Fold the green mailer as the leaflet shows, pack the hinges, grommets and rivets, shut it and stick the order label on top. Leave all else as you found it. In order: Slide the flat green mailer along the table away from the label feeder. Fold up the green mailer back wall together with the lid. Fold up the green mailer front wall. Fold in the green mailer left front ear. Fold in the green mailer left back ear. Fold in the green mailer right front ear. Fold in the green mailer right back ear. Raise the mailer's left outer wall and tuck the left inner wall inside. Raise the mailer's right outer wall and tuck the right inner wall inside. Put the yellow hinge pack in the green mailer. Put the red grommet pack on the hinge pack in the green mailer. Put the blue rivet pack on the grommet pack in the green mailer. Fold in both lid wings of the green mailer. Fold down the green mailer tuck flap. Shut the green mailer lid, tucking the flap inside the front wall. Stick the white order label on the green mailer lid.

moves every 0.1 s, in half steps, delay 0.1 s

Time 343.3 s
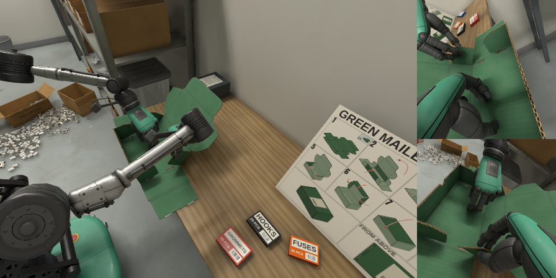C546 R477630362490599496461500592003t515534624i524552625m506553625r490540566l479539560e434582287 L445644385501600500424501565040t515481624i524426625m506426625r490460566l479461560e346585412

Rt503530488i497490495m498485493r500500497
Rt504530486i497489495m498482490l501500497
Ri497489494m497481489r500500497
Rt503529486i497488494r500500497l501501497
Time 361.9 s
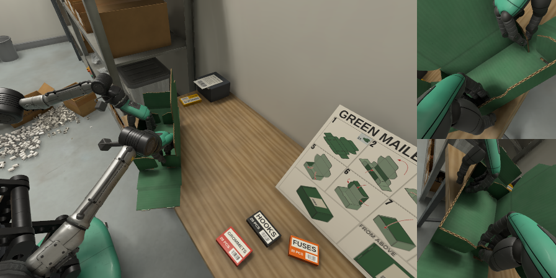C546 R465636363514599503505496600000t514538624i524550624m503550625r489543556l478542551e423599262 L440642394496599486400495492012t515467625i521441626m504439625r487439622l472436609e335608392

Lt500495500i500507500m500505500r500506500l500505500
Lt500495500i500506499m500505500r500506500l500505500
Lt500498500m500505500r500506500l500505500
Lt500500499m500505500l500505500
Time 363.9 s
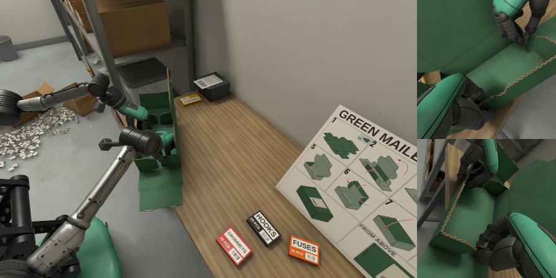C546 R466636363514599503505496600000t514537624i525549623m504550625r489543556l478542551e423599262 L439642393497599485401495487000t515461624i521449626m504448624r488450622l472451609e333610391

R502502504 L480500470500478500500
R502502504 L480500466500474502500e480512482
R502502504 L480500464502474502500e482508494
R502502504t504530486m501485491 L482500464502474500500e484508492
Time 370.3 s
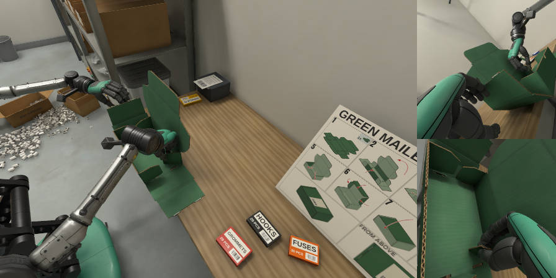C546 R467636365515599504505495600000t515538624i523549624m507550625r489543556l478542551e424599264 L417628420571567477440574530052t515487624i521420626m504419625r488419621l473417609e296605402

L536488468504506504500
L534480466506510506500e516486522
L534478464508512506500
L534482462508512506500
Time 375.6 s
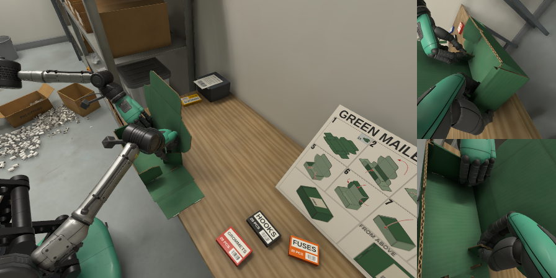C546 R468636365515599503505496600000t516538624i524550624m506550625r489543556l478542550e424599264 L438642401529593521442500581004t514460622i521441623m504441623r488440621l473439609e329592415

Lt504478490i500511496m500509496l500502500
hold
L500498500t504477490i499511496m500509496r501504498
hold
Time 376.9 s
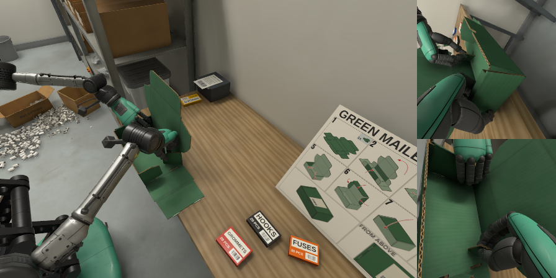C546 R467636365515599503505496600000t516538624i523550624m506550625r489543556l478542550e424599265 L438642402542586530442500582005t515461623i521442624m505441625r488441621l472442609e322594416

Ri497487494 L498506496518500474500t502488496m500506497
L498506498514500478500i499503499l500499500
L500506498510500486500
L500508498506500490500t502486495i499504499m500508497
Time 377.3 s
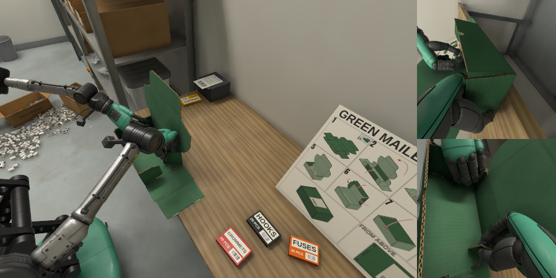C546 R467636365515599503505496600000t516538624i523550624m506550625r489543556l478542550e424599265 L438642402557572540442500581005t515462623i521442624m504442625r487441621l473441609e315597414

L500512500504500494500i500504499m500507497r500501500
L500516500
L502520500
L502522500502500498500i500503499
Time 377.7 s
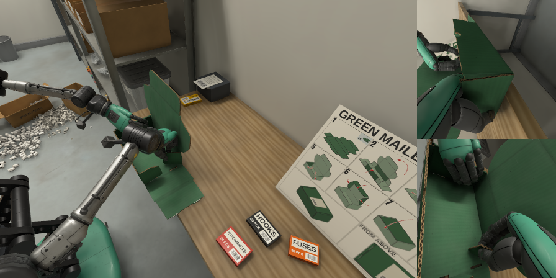C546 R467636365515599503505496600000t516538624i523550624m506550625r489543556l478542550e424599265 L438642402559568542442500581005t515462623i521442624m504442625r487441621l473441609e314598413

L502524500
L502526500504500496500t502484494i499505498m501504499
L502526500
hold
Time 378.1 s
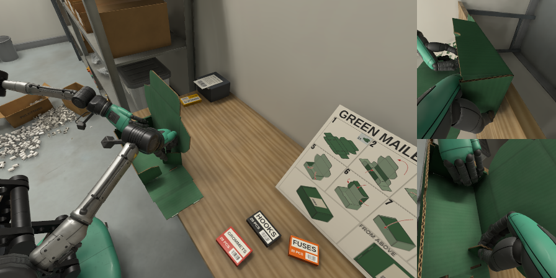C546 R467636365515599503505496600000t516538624i523550624m506550625r489543556l478542550e424599264 L438642401559568543441501581005t514462623i521443624m504443625r487441621l473441609e314598413

hold
hold
hold
hold
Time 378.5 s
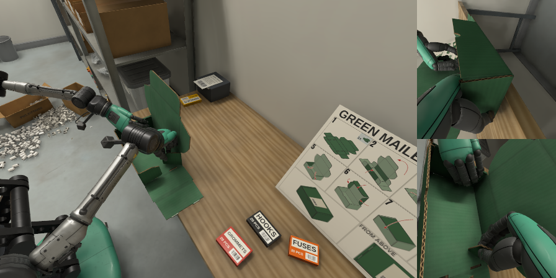C546 R467636365515599503505496600000t516538624i523550624m506550625r489543556l478542550e424599264 L438643401559568543441501581005t514462623i520443624m504442625r487441621l473441609e315598413

hold
R504502502500500500500
Rt507530486
hold
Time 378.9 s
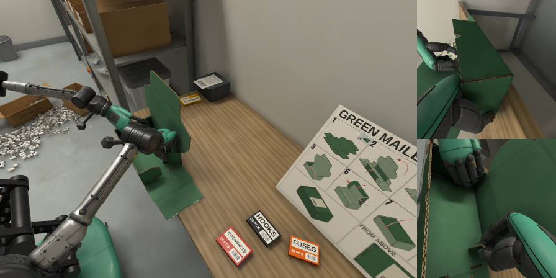C546 R467636365515599504505496600000t516538624i523550624m506550625r489543556l478542550e424599264 L438643401559568543441501581005t514462623i520443624m504442625r487441621l473441609e315598413

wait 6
Rt504519493i498492496m499490494 L502524502t502490497i500503499m500502499
Rt501503499i500499499m500498499 L502522502t500498500i500501500m500501500r500501500
Rt500499500i500501500m500501500 L502518500502502500500t500501500i500499500m500499500r500499500l500499500
R504498502t500499500i500501500m500501500 L502516500500502502500t500501500i500498500m500498500r500498500l500498500
R502474502498500502500t500499500i500502500m500502500 L502512500498500504500t500501499i500497500m500497500r500497500l500497500
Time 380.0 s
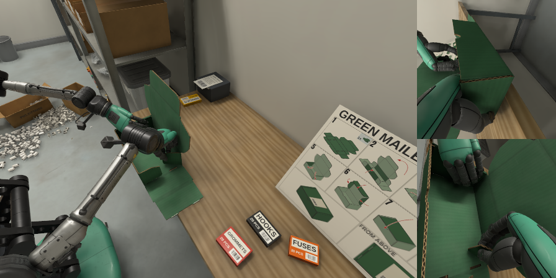C546 R467636365515599504505496600001t515536624i523552624m506552625r489543556l478542550e424599264 L438643401559569541442501581008t514465624i520442624m504442625r487441621l473440609e315598413

R500446498t500498500i500503500m500502500 L500508498496500508500t501501499i500497500m500497500r500496500l500497500
R500428482504498502500t500493500i500508501m500511500r500499502l501499502 L500506498496500512500t501507500i500492501m500491500r500492500l500491500
R500428462510496504500t500488500i501514501m500515500r501497504l500499503 L500502496494500514500t502514500i500485501m500487500r500490500l500489501
R499448430516494506500t500484500i501517501m500519500r500498506l501498506 L500500494492500514500t502520500i501480501m500486500r500485501l500487501
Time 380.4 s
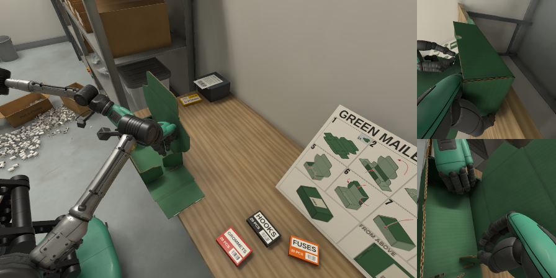C546 R467624362514599505504494600012t515531624i523557625m507559625r490542557l478541552e426596260 L438643401554575539442499582018t514470624i520439624m504435625r487435621l473433609e318597414

R499470408522492506500t500490500i501514501r500500504l500499504 L500500492490500514500t501519500i501474501m500485500r500482500l499481500
R499486400524490508500i500508500r500500503 L500500492490500516500t500518500i501466498m500483500r500485501l500484499
R501488406524490508500r500500502l500500502 L500500494490500516500t500515500i501469497m500482500r500484500l500486498
R501492422520492506500r500500502 L500500496490500516500i502475495r500489500
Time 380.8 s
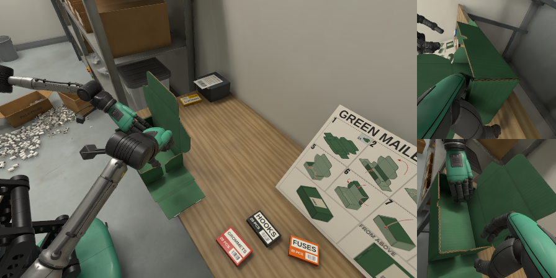C546 R466618347510598519499481598039t515520624i524573626m507574625r490541562l478540556e422594244 L438643399547582534442499582061t515491624i520412625m504418625r487417622l473414610e320596415

R501494440516494504500i500501500r500500502 L500498496490500516500i501496500l500495498
R500496466r500500502l501500502 L498498496490500516500i500511503l500497499
L500496496492500516500i499515504r500499500
L500496496492500514500
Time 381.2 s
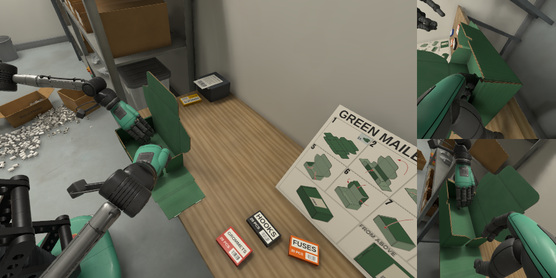C546 R466616334506595531496469595040t515519624i524574625m507574625r490541565l479539559e416592231 L437643398536589527443498582084t515501624i522399624m504406625r487406622l473405607e326594415

L500496496490498514500i500504501
L500498494490498516500
L500496494490500516500
L500496494490500514500
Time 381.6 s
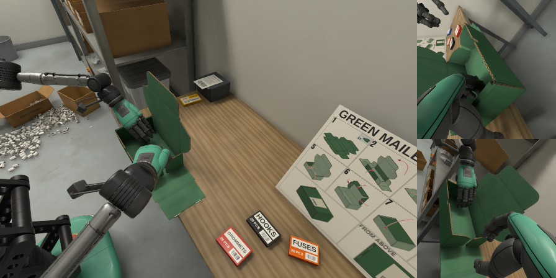C546 R467616334506595531496469595040t515519624i524574625m507574625r490541566l479540559e416592232 L437643396525594521442497582081t515501624i521405625m504406625r487406622l473405607e330593414

L500496496490500514500
L500498496490500514500
L500498494490500514500
L500496494492500516500
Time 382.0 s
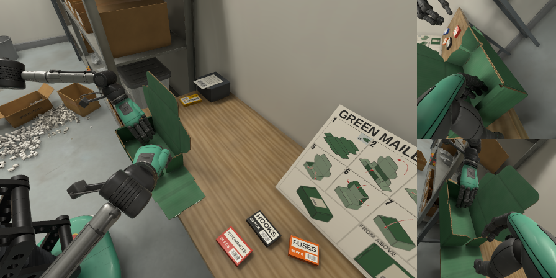C546 R467616334506595531496469595040t515519624i524574625m507574625r490541566l479540559e416592232 L436642395517598514443498582080t515501624i521405626m504406625r487406622l473405607e334592414

L500496496492500516500
L500498494490500514500
L500500496490500514500
L500504496492500514500
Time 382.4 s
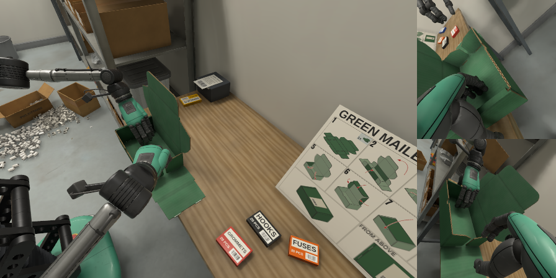C546 R467616334506595531496469595040t515519624i524574625m507574625r490541566l479540559e416592232 L436642394506600508443497582080t515501624i521405626m504406625r487406622l473405607e339591412

L500510496494500510500
L500520496496500506500
L500526500
L498524502
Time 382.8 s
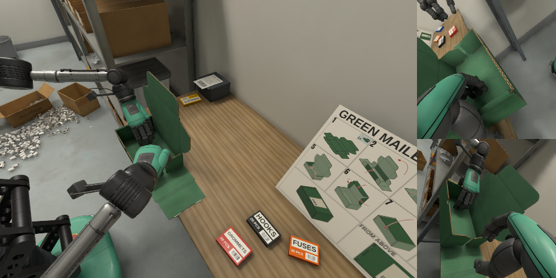C546 R466616334506595531496469595040t515519624i524574625m507574625r490541566l479540559e416592232 L436643392499600502444497583080t515501624i521406626m505407624r487406622l473405607e343590410

Lm499499501
hold
Lm499498502
Li499500500
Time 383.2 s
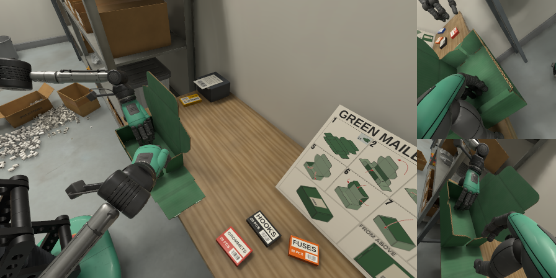C546 R466616334506595531496469595040t515519624i524574625m507574625r490541566l479540559e416592232 L436644392500600501444500583080t515501624i521406625m505407624r487406622l473405607e343591410

hold
R502500500
Lm499497502
R502500502 Lm499496502
Li500499500
Lm499495502
hold
Rt500499500i500502501 Lm498495502
Rt500493501i500509502m500505501r500500503l500499501 Li499499499
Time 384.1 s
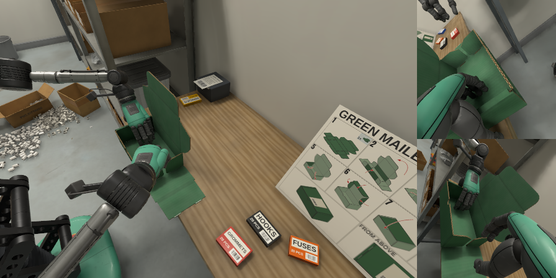C546 R466616334506595531496469595041t515519624i524575625m507574625r490541566l479540559e416592231 L436644392501600501444500583079t515501624i521406626m504407625r487406622l473405607e342591410

Rt500482502i499516502m499516502r499500525l501496513 Lm498494502
Rt500476500i498525499m498525501r497526551l499509538 L498522502
Rt500476497i498522497m498524499r497555551l495541547 Li501500500m498493502
Ri498514497m498517498r499559529l491562530
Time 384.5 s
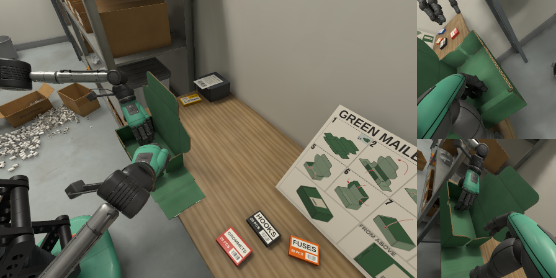C546 R466616334506595531496469595082t515499626i522597627m505594627r489550607l479539587e416592231 L436644392501600501444500583080t515501624i520405625m504407625r487406622l473405607e342591410

Rr500540506l494552506
Rr500519498l499525494 Lm498492503
Rr500509498l500511495
Rl500506497
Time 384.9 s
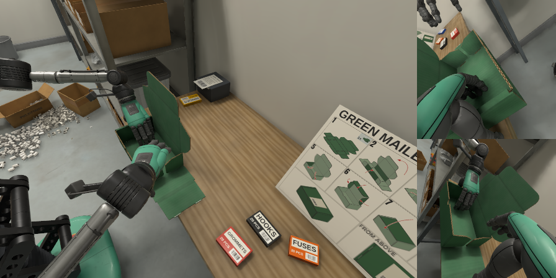C546 R466616334506595531496469595096t515488623i521606624m504606626r487604622l472599605e416592231 L436644392501600501444500583080t515501624i521406625m504407625r487406622l473405607e342591410

Lm498491502
Lm498491501
hold
hold
Lm498490501
hold
hold
hold
Lm498490501
hold
hold
hold
hold
Lm498489501
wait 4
R496516482510504502500
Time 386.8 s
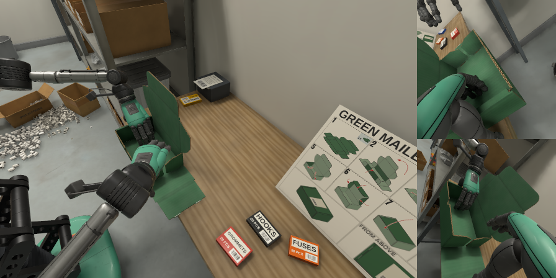C546 R466616334506595531496469595096t515488623i521606624m504606626r488607621l472604602e416592231 L436644393501600501444500583080t515501624i521406625m504406625r487406622l473405607e342591410

R488532464522510502500 Lm498489500
R483544448530514500500
R483548442532518500500
R481552440534518500500
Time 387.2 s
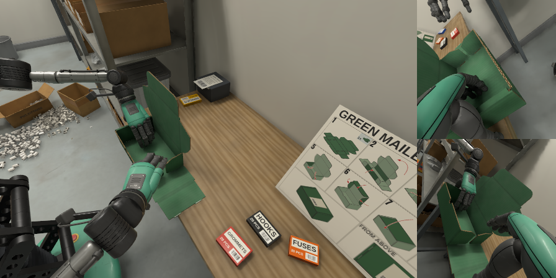C546 R462623325510587548505451587096t515488623i521606624m504606626r488607621l472604602e400596222 L436644393501600501444500583080t515501624i521406625m504406624r487406622l473405607e342591410

R481554440534518500500
R483556442534518500500 Lm498489502
R485558446534518498500
R488558460534518496500
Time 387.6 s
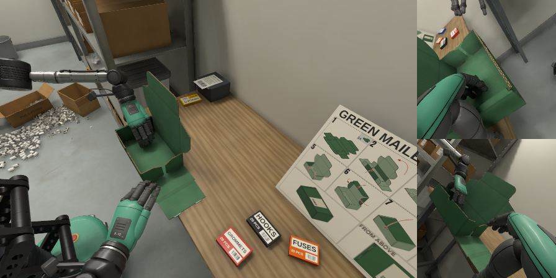C546 R459632314517574565514433573096t515488623i521606624m504606626r488607621l472604602e381604223 L436644393501600501444500583081t515501624i521406625m504405625r487406622l473405607e342591410

R494560472534516494500
R500562486534514490500
R502564496534514488500e483534572
R506564504534514486500e505526564
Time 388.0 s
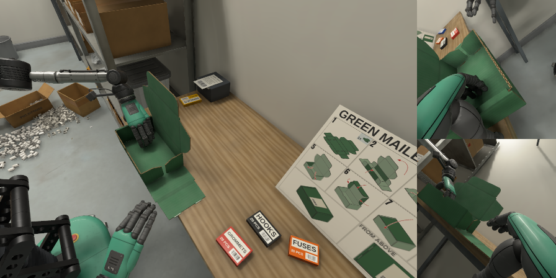C546 R458646309532551580516414549096t515488623i521606624m504606626r488607621l472604602e365615241 L436644393501600501444500583080t515501624i521406625m504406625r487406622l473405607e342591410

R508564506532514486500e523524566
R510564506532514486500e537522570
R510566506532514486500e557516571
R510558506528514488500e567510565
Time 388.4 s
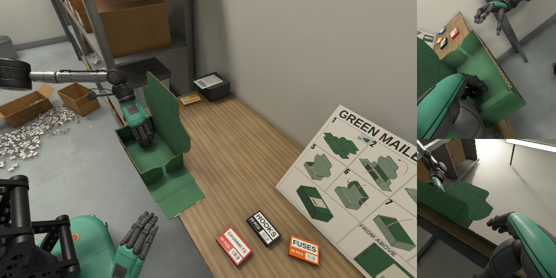C546 R459658310545526585510404524096t515488623i521606624m504606626r488607621l472604602e374619255 L436644393501600501444500583080t515501624i521406625m504406625r487406622l473405607e342591410

R510550508522510490500e581500555
R510544512518510494500e592490547
R522532524506512500500
R536522538496512506500
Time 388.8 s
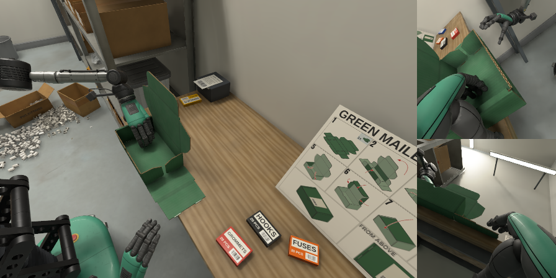C546 R461665312552512584506401510096t515488623i521606624m504606626r488607621l472604602e387619264 L436644393501600501444500583080t515501624i521406625m504406625r487406622l473405607e342591410

R542512544492508508500 Lm497488501
R540504540492504508500
R524502524
R510502508
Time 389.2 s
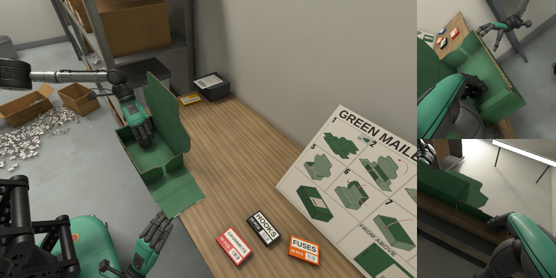C546 R469666320556518581511402514096t515488623i521606624m504606626r488607621l472604602e393617269 L436644393501600501444500583080t515501624i521406625m504406625r487406622l473405607e342591410

hold
hold
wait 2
R504504500
hold
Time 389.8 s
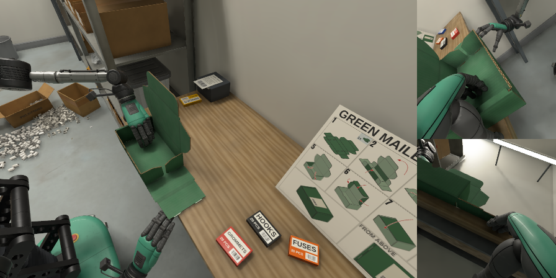C546 R469667321556518581511402515096t515488623i521606624m504606626r488607621l472604602e393617270 L436644393501600501444500583080t515501624i521406625m504406625r487406622l473405607e342591410

R504504500
hold
hold
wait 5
R504484502502498500500t500510502i500491502m500495500r500494500l500497502
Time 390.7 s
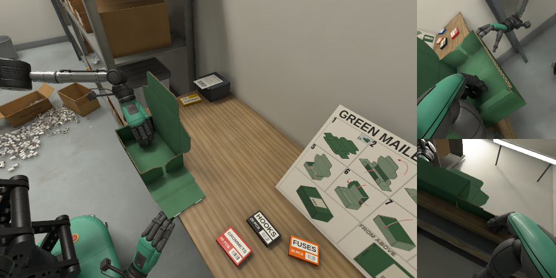C546 R469667321556518581511402515096t515488623i521606624m504606626r488607621l472604602e395617270 L436644393501600501444500583080t515501624i521406625m504406625r487406622l473405607e342591410

R504466502504496498500t500516502i500486502m500489500r500489500l500492504
R508464500508490494500t500516501i500486501m500489500r500488500l500491504
R512466502512482492500t500511500i500490500m500489500r500488500l501492504
R518458504510472494500t500510500i500491500m500489500r500487500l501494503
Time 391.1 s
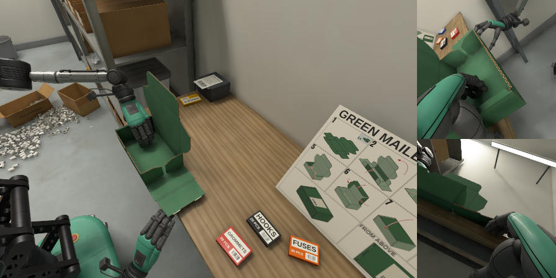C546 R470660321552513584507401511074t515504625i521591626m504595626r488595621l472596607e394617269 L436644393501600501444500583081t515501624i521406625m504405625r487406622l473405607e342591410

R516446506502466498500t500506500i500491500m500488500r500488500l500490502
R510440506488466504500t500506500i500498500m500495500r500495500 Lm498488501
R502438506478470508500i500498500m500495500r500496500l500496500e455510444
R498438508472474506500m500499500l500498500
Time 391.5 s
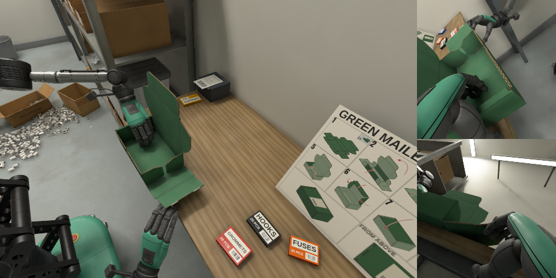C546 R471649322531516594504401515056t515512625i521583626m504583626r488583621l472585609e392617262 L436644393501600501444500583081t515501624i521406625m504405625r487406622l473405607e342591410

R496440514470478506500t501512499i500494499m500495499l500498500
R498444520468482504500t501524496i500488498m500492498 Lm498489501
R498446524466486504500t500498500i500501500m500499500
R500448530464488502500m500503501
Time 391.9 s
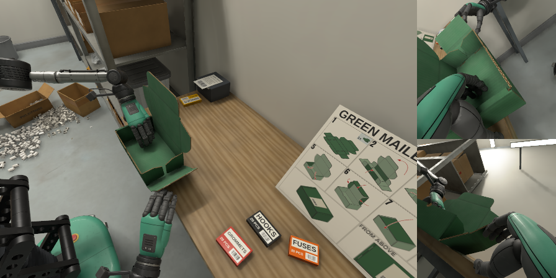C546 R470638324517535592504406535038t516523624i521575625m504578625r488581621l472583609e388617253 L436644393501600501444500583081t515501624i521406625m504405625r487406622l473405607e342591410

R500452534464488500500i501510501
R500454542464488498500i501507500m500502500
R499458550466488498500
R501462554470486496500e560470481
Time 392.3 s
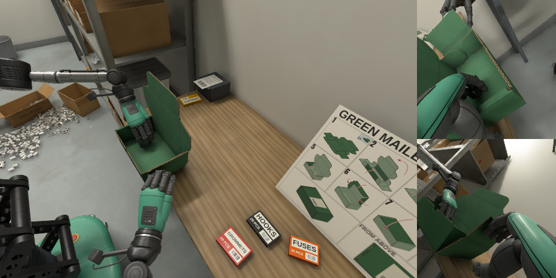C546 R468629331509559580500419559052t515514624i521580626m504580626r488581621l472583609e392613244 L436644393501600501444500583081t515501624i521406625m504405625r487406622l473405607e342591410

R501470556474484494500
R501482554482478492500
R501492552490472494500
R501504550496466494500 Lm499490501
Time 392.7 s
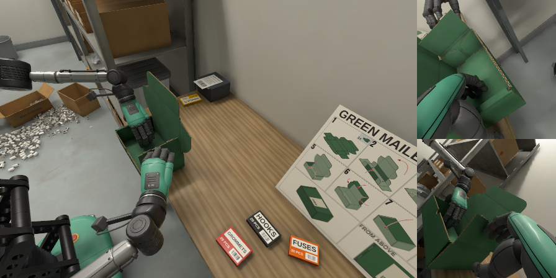C546 R467622343501573568486433573053t515513624i521582626m504580625r488581621l472583609e408607246 L436644393501600501444500583081t515501624i521406625m504405625r487406622l473405607e342591410

R503514548500462494500i500501500
R506524542500464496500
R508530536500468496500
R508534528500474496500i499500500
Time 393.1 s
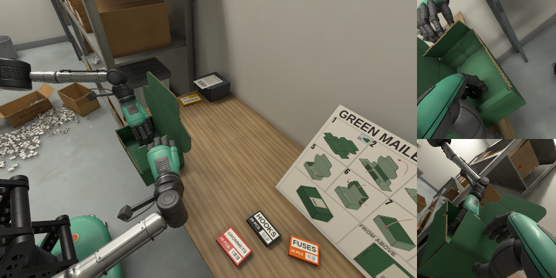C546 R467624351488574566467434568053t515513624i521582625m504580625r488581621l472583609e417604257 L436644393501600501444500583081t515501624i521406625m504405625r487406622l473405607e342591410

R506532518498480496500
R504522510498488498500
Ri500498500
Ri500497500
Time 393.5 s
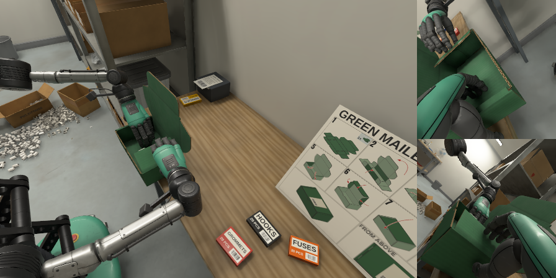C546 R467630356480575564455435562054t515513624i521584625m504580625r488581621l472583609e422600267 L436644393501600501444500583081t515501624i521406625m504405625r487406622l473405607e342591410

Ri500496500
R504504500496502500500t500503500i500497500m500497500r500497500l500497500
R504508502490502494500t500505500i500495500m500495500r500495500l500494500
R502510502482500488500m500495500r500495500
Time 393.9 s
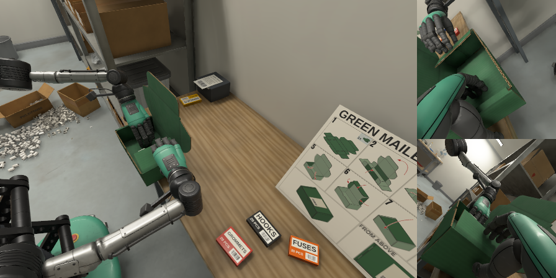C546 R468630356481576562455437563052t515514624i521583625m504580625r488579621l472581609e422600267 L436644393501600501444500583081t515501624i521406625m504405625r487406622l473405607e342591410

R502512504478500484500t500504500i500495500m500495500r500495500l500494500 Lm498491502
R502512504478500484500t500504500i501500500m500499500r500495500l500494500
R502512506480500484500t500504500i500501500r500495500l500494500
R502512506480502482500t500504500m500501500r500495500l500495500 Lm498491501
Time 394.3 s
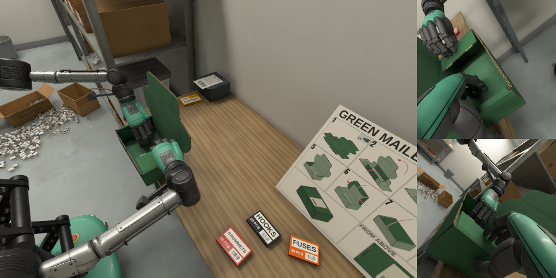C546 R467632356489585552449450570044t515519625i521579626m504577625r488574621l472574609e423599265 L436643393501600501444500583081t515501624i521406625m504405625r487406622l473405607e342591410

R502512506480502480500t500504500r500495500l500495500
R502512506480502480500t500504500r500495500l500495500
R504512506482502480500t500505500r500495500l500495500
R504512506482502480500t500505499i500497500m500498500r500506500l501508500
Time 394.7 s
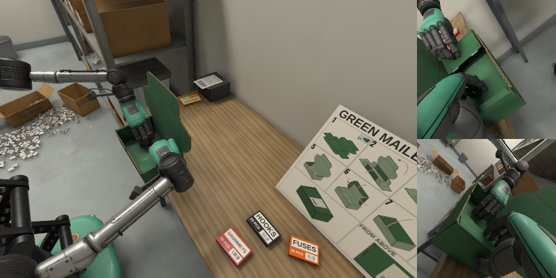C546 R468634356502592539444468577041t515523625i521580625m504578625r488568621l472568609e424598263 L436643393501600501444500583081t515501624i521406625m504405626r487406622l473405607e342591410

R504514506480502480500t500506498i500496499
R504516506480500482500t500506498i500495499m500497499r500504500l500507500 Lm499491501
R504518506480500482500i500496500m500497499r500499500l500501500e510488502
R504520506482500482500r500499500e510490502
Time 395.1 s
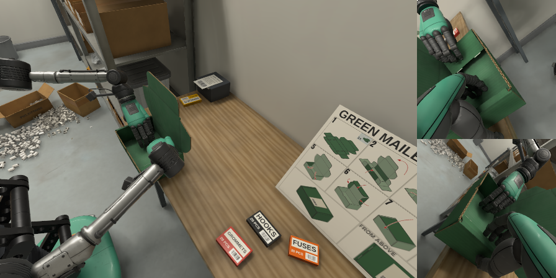C546 R468636356518595525442490581034t516527623i521577625m504576625r488573622l472575609e426596262 L436643393501600501444500583081t515501624i521406625m504405625r487406622l473405607e342591410

R506520504490500486500t500504499r500499500
R506518502498500492500t500506499i500497500m500499500r500499500
R506516502502500496500t500507499
R506516502502500496500t500507499i500496500m500498500r500499500
